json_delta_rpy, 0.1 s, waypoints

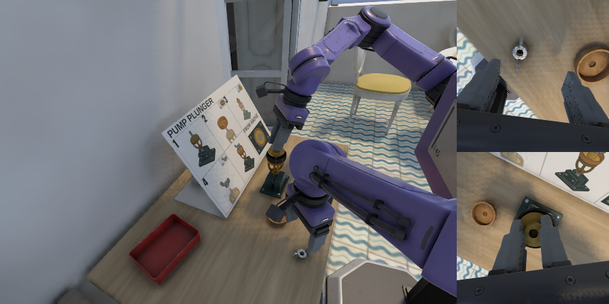R 512 -13 171, 31 16 -94, 46 -89 0, 21. L 415 182 71, 2 -1 -100, 62 -79 2, 76. Base. Camera 433 511 547, 32 -73 -60, -94 -32 -10

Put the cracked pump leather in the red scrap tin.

{"right": {"position": {"x": -2.9, "y": -4.4, "z": 50.5}, "rotation": {"roll": 0.4, "pitch": -0.5, "yaw": 0.5}, "grip": 0.00}, "left": {"position": {"x": 16.5, "y": -74.5, "z": 44.5}, "rotation": {"roll": -0.3, "pitch": -7.6, "yaw": -23.0}}}
